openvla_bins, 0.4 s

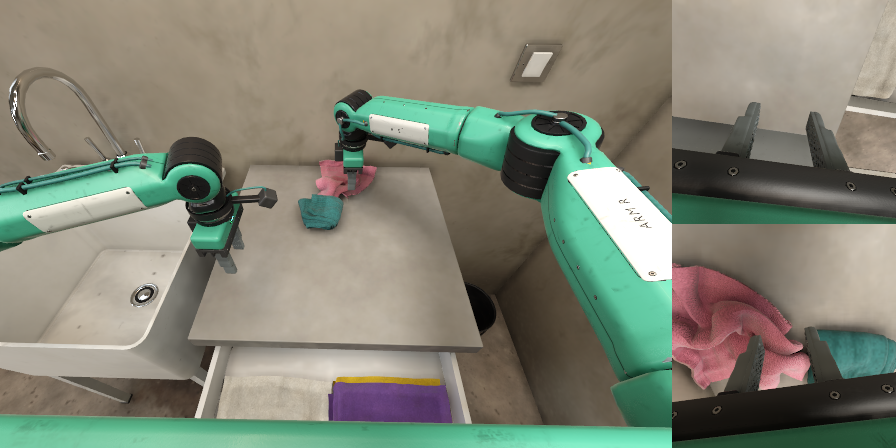R 43 -124 792, 1 59 81, -1 81 -59, 41. L -199 62 559, 0 67 75, -3 75 -66, 46. Base. Camera 1461, 0 -66 -75

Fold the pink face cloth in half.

133 139 137 128 100 96 87 128 128 128 128 128 128 107 128 128 128
